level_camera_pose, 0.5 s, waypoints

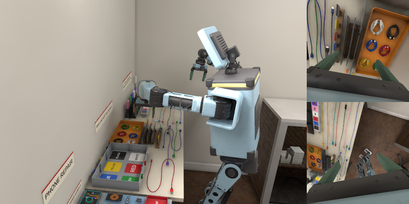R 367 532 1942, -15 98 -9, 91 17 39, 110. L -41 706 1594, -1 100 0, -99 -1 11, 110. Base. Camera 872, 1 35 93, 100 -3 0
R592633736485598491591517539110 L490676648499600500401499511110 B500500500

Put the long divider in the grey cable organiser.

L492678654500600500401500511110
